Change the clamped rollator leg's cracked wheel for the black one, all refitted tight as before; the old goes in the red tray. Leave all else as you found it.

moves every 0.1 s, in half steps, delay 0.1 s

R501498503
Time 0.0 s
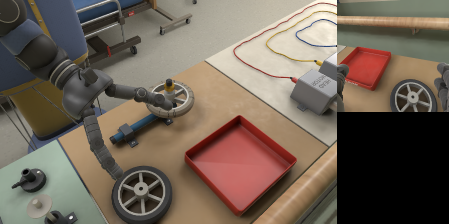C548 R482607329576550459445515418152t500408677i515590678m485590678e347532285

R500494509503502499500
R497490519504504500500
R492482535510510499500
R490476552514516499500
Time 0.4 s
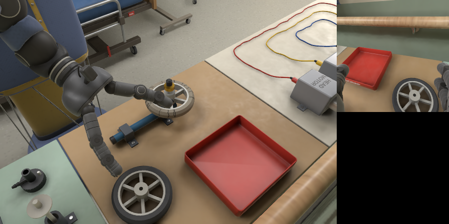C548 R482605332575551459443519420152t500408677i515590678m485590678e351529288

R486466572522524498500
R481460588527530497500e582394579
R478454598530534496500e582386595
R477452601530536496500e573386604
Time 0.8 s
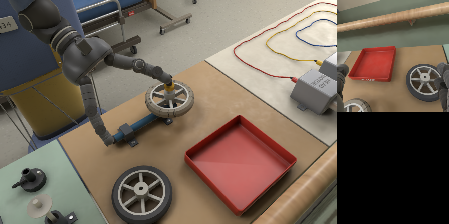C548 R478598349569557455430535437152t500408677i515590678m485590678e367508303

R479454593529536497500e552382613
R482462579524530497500e521380619
R487470561517524498500e503394607
R491480541510516499500e495430575
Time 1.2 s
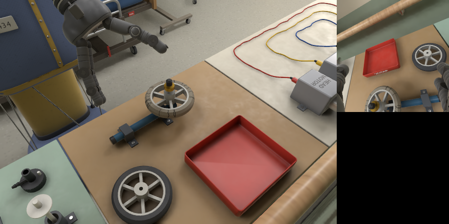C548 R474591365561563451421546461152t500408677i515590678m485590678e374483327

R495490522506508501500e495464538
R497496510
hold
R501498503
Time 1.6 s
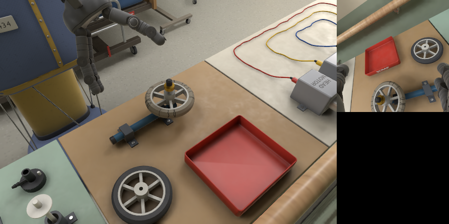C548 R473590368559564451419547465152t500408677i515590678m485590678e373478333

hold
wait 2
R502496505
R501494507
hold
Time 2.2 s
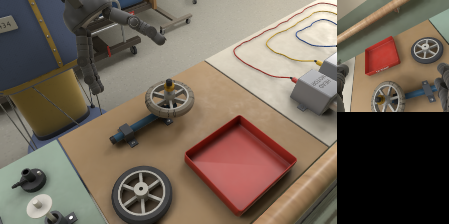C548 R473589368559564451419547465152t500408677i515590678m485590678e373478333

hold
hold
R503500504506506497500t500503500i500497500m500497500e492488510
R506502506515514494500t500512500i500488500m500488500e484470530
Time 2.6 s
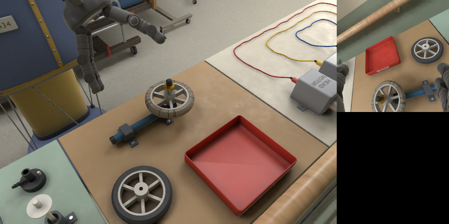C548 R473589368559565451419547465152t500408677i515590678m485590678e373477334

R511504513526524489500e478458545
R514508517540536485500t500510499i500490499m500490499e485478524
R518512517552552480500t500508499i500489499m500490499e503508490
R524516515562564479500t500507500i500489500m500489500e516530467
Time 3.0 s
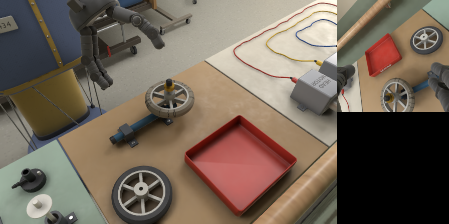C548 R475591370554570454420559495131t500422677i515576678m485576678e371472340

R526518519563570480500t500506500i500488500m500488500e524536465
R527516522561574481500t500506500i500487500m500487500e527538467
R524518522558578482500t500507500i500488500m500488500e530540471
R524518522554580484500t500508500i500488500m500488500e530540471
